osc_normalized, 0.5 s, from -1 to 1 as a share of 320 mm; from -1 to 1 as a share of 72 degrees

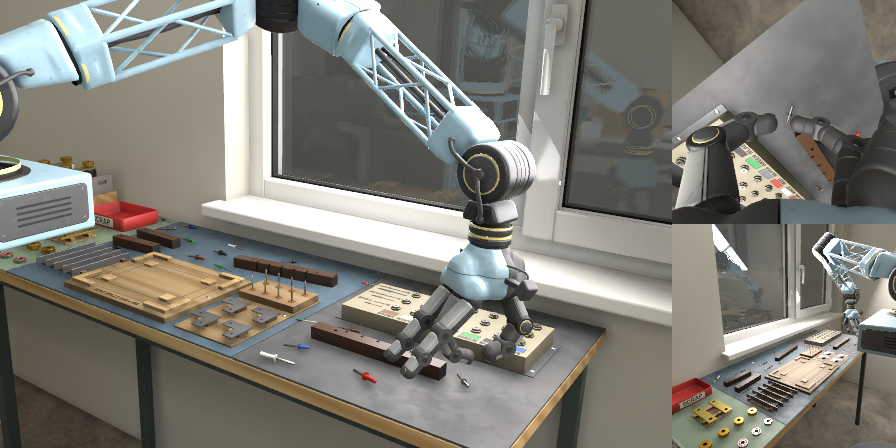R 440 -615 46, -4 0 -100, -80 60 3, 15, tips 0 -20 158, 30 125 157, 0 18 160, -30 122 159. Camera -449 -945 509, 80 53 -27, 55 -83 2

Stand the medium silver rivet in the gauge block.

[-0.009, -0.001, -0.012, -0.012, 0.010, -0.005, 0.81, 0.000, 0.000, 0.000, 0.000, 0.000, 0.000, 0.000, 0.000, 0.000, 0.000, 0.000, 0.000]
